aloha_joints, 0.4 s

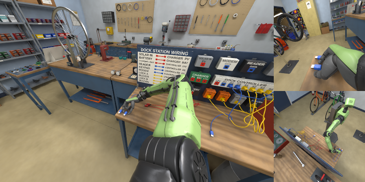R joints -42 92 77 53 124, 399 -442 13, -5 75 -66, 100 6 -1, 16, tips 15 25 124, 15 68 125, 7 43 74, -10 40 66. Torso joints 653. Base. Head -60 36. Camera 94 -76 545, 41 -70 -58, -86 -50 0
[-0.725, 1.614, 1.336, 0.924, 2.171, 0.17, 0.015, 0.025, 0.124, 0.015, 0.068, 0.125, 0.007, 0.043, 0.074, -0.010, 0.040, 0.066, 0.653, 0.000, 0.000, 0.000, -1.044, 0.620]

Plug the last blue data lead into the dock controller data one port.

[-0.727, 1.620, 1.338, 0.917, 2.157, 0.14, 0.016, 0.028, 0.124, 0.015, 0.066, 0.125, 0.006, 0.043, 0.074, -0.010, 0.040, 0.066, 0.653, 0.000, 0.000, 0.000, -1.043, 0.620]
